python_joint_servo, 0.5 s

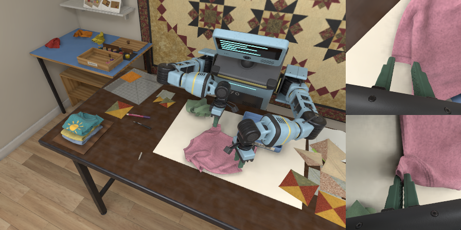R joints 136 24 -91 121 -85 88 5, 406 -51 46, 16 0 -99, 99 4 16, 5. L joints 126 22 -82 74 -88 101 2, 598 126 56, -1 0 -100, -77 -64 1, 30. Torso joints 347. Base. Camera 1265 152 900, -65 -35 -68, -46 89 -1
right.servo_j([2.374, 0.416, -1.592, 2.114, -1.485, 1.543, 0.088])
right.gripper.move(0.005)
left.servo_j([2.194, 0.381, -1.432, 1.291, -1.533, 1.758, 0.042])
left.gripper.move(0.030)
torso.move(0.347)
base.move(0.000, 0.000, 0.000)

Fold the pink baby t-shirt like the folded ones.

right.gripper.move(0.007)
left.servo_j([2.176, 0.385, -1.439, 1.299, -1.544, 1.742, -0.001])
